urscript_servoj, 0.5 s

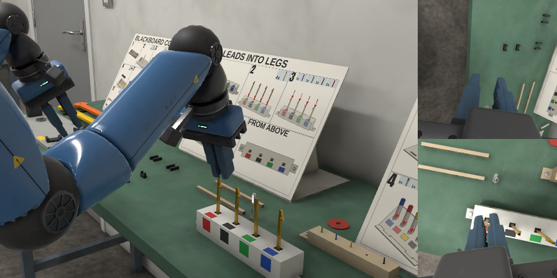R joints -24 22 96 1 -96 -1, 582 12 125, 34 16 -93, 42 -91 0, 8. L joints 17 -9 141 3 -107 75, 408 302 158, 43 7 -90, 90 -2 43, 22. Torso joints 672. Base. Camera 153 -605 416, 52 80 -30, 84 -54 0
servoj([-0.4215, 0.3856, 1.6779, 0.0090, -1.6796, -0.0128]) # right
rq_move(234) # right
servoj([0.2910, -0.1495, 2.4593, 0.0558, -1.8589, 1.3039]) # left
rq_move(196) # left
set_torso([0.672])
set_base([0.000, 0.000, 0.0000])

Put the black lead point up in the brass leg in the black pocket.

servoj([-0.2765, 0.4429, 1.5984, -0.0047, -1.6674, -0.0274]) # right
rq_move(221) # right
servoj([0.2895, -0.1489, 2.4592, 0.0548, -1.8593, 1.3048]) # left
